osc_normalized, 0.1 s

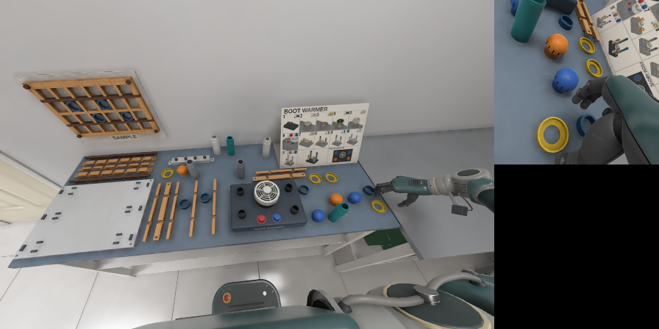R 378 -614 78, 0 0 -100, 63 77 0, 70, tips 15 4 124, 24 89 126, 7 90 126, -10 40 66, -22 39 59. Base. Camera 127 -14 693, 62 -5 -78, -9 -100 0

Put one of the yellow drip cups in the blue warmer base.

[0.003, 0.001, -0.038, 0.000, 0.000, 0.000, -0.46, 0.000, 0.000, 0.000, 0.000, 0.000, 0.000, 0.000, 0.000, 0.000, 0.000, 0.000, 0.000, 0.000, 0.000, 0.000, 0.000, 0.000, 0.000]
